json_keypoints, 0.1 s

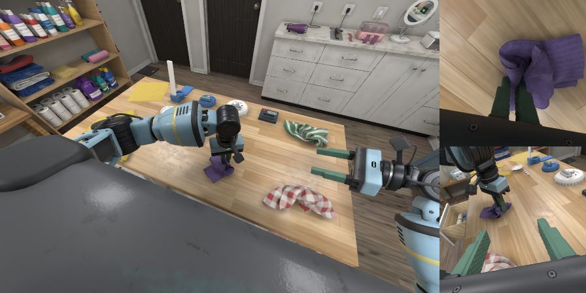R 463 -142 1017, 17 92 -34, 98 -18 -2, 68. L 455 132 873, 1 1 -100, -53 85 0, 9. Base. Head 22 52. Camera 139 28 1384, 57 23 -79, 37 -93 0
{"right": {"points": [443.3, -253.5, 1057.8, 419.8, -134.5, 1017.5, 506.6, -150.5, 1015.9]}, "left": {"points": [453.1, 131.1, 993.2, 447.1, 144.2, 873.2, 462.5, 119.8, 873.2]}, "base": [0.0, 0.0, 0.000], "head": [0.384, 0.907]}

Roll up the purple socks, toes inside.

{"right": {"points": [443.9, -253.5, 1057.9, 420.3, -134.5, 1017.6, 507.1, -150.6, 1016.0]}, "left": {"points": [451.7, 131.5, 987.2, 446.3, 141.9, 867.1, 459.4, 121.2, 867.2]}, "base": [0.0, -0.1, 0.000]}
